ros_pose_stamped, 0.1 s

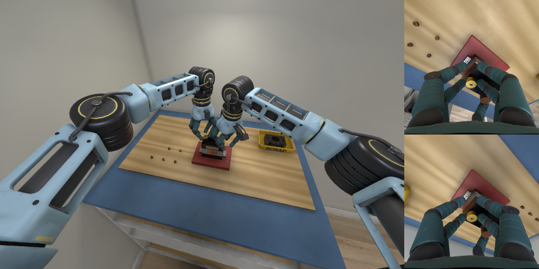R 550 -15 983, 9 6 -99, -54 84 0, 18, tips 19 -18 130, 19 16 130, -19 19 131, -19 -18 131. L 589 74 982, -9 -5 -99, 53 -85 0, 16, tips 19 17 130, 19 -16 130, -19 -19 131, -19 18 131. Base. Camera 138 12 1385, 74 11 -67, 15 -99 0
right_pose: {position: {x: 0.5498, y: -0.0152, z: 0.9831}, orientation: {x: -0.280, y: 0.959, z: 0.014, w: 0.050}}
right_gripper: {position: 0.0177}
right_thumb: {thumb_x: 0.0186, thumb_y: -0.0178, thumb_z: 0.1305}
right_index: {index_x: 0.0186, index_y: 0.0162, index_z: 0.1304}
right_middle: {middle_x: -0.0186, middle_y: 0.0187, middle_z: 0.1307}
right_ring: {ring_x: -0.0186, ring_y: -0.0180, ring_z: 0.1309}
left_pose: {position: {x: 0.5893, y: 0.0738, z: 0.9818}, orientation: {x: 0.959, y: 0.278, z: -0.051, w: 0.014}}
left_gripper: {position: 0.0161}
left_thumb: {thumb_x: 0.0186, thumb_y: 0.0167, thumb_z: 0.1303}
left_index: {index_x: 0.0186, index_y: -0.0155, index_z: 0.1300}
left_middle: {middle_x: -0.0186, middle_y: -0.0185, middle_z: 0.1308}
left_ring: {ring_x: -0.0186, ring_y: 0.0178, ring_z: 0.1306}
base: {forward: 0.0000, left: 0.0000, turn_left: 0.000}

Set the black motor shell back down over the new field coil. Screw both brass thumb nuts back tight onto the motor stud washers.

right_pose: {position: {x: 0.5558, y: -0.0210, z: 0.9824}, orientation: {x: -0.492, y: 0.869, z: 0.026, w: 0.045}}
right_gripper: {position: 0.0244}
right_thumb: {thumb_x: 0.0186, thumb_y: -0.0206, thumb_z: 0.1304}
right_index: {index_x: 0.0186, index_y: 0.0201, index_z: 0.1309}
right_middle: {middle_x: -0.0186, middle_y: 0.0206, middle_z: 0.1306}
right_ring: {ring_x: -0.0186, ring_y: -0.0205, ring_z: 0.1308}
left_pose: {position: {x: 0.5822, y: 0.0801, z: 0.9822}, orientation: {x: 0.870, y: 0.490, z: -0.047, w: 0.025}}
left_gripper: {position: 0.0241}
left_thumb: {thumb_x: 0.0186, thumb_y: 0.0202, thumb_z: 0.1306}
left_index: {index_x: 0.0186, index_y: -0.0198, index_z: 0.1307}
left_middle: {middle_x: -0.0186, middle_y: -0.0202, middle_z: 0.1310}
left_ring: {ring_x: -0.0186, ring_y: 0.0218, ring_z: 0.1316}
base: {forward: 0.0000, left: -0.0001, turn_left: 0.000}
